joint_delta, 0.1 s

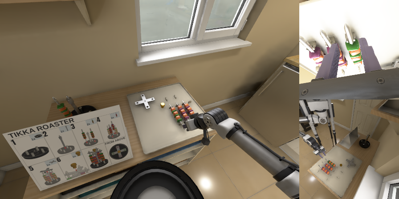R joints 101 93 -101 134 82 -55 8, 607 -154 90, 38 19 -91, -45 89 0, 34. Torso joints 665. Base. Head 8 47. Camera 249 11 656, 67 10 -73, 14 -99 0

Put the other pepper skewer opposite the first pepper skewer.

R493496494496492501506500 B500500500
